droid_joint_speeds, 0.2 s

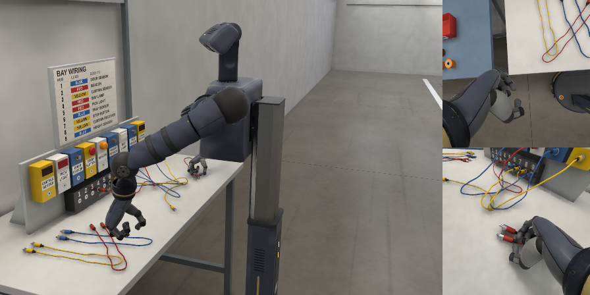R joints -11 42 19 70 91 -80 -57, 342 -462 -3, -22 41 -88, 88 48 1, 4, tips 17 33 106, 18 60 107, 6 43 74, -10 40 66, -21 39 60. L joints 60 132 -92 116 106 -53 7, 147 544 209, -42 -35 -84, -77 -36 53, 11, tips 17 -29 107, 18 -65 107, 7 -44 74, -10 -41 66, -21 -39 59. Torso joints 831. Base. Camera -420 1534 803, 29 -91 -29, -95 -31 2

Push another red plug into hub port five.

[0.00, 0.00, 0.00, 0.00, 0.00, 0.00, 0.00, 1.00, 0.000, 0.005, 0.001, 0.002, -0.021, -0.001, 0.000, 0.000, 0.000, 0.000, 0.000, 0.000, 0.000, 0.000, 0.000, 0.00, 0.00, 0.00, 0.00, 0.00, 0.00, 0.00, 0.89, 0.000, 0.000, 0.000, 0.000, 0.000, 0.000, 0.000, 0.000, 0.000, 0.000, 0.000, 0.000, 0.000, 0.000, 0.000, 0.000, 0.000, 0.000, 0.00]
